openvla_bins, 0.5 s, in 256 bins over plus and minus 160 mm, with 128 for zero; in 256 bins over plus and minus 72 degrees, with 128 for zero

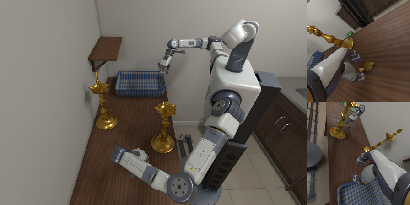R 88 -222 1261, -4 77 64, -56 51 -65, 36, tips 15 21 124, 23 72 125, 7 72 125, -10 40 66, -22 39 59. L -80 356 936, -10 69 72, -86 31 -42, 42, tips 15 -18 125, 23 -75 126, 6 -75 126, -10 -40 66, -22 -40 59. Base. Camera 1721, 4 -76 -64

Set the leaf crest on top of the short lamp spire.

128 128 128 128 128 128 95 128 128 128 128 128 128 128 128 128 128 128 128 128 128 128 127 135 135 128 128 128 111 128 128 128 128 128 128 128 128 128 128 128 128 128 128 128 128 128 128
